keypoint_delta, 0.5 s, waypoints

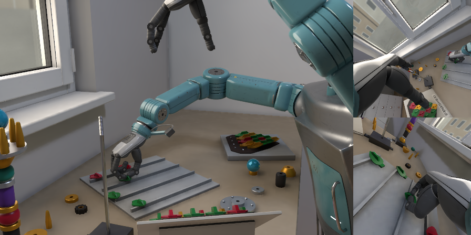R -155 445 973, -4 99 -12, -81 -11 -58, 0, tips 18 36 106, 19 53 108, 6 43 72. L 11 49 761, 0 100 0, 100 0 6, 96, tips 15 12 123, 21 -106 124, 4 -106 125. Base. Camera 464, 0 26 97, 100 1 0

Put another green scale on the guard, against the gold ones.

R529450515t501506497i501494497m500500494 L500500500 B500500500
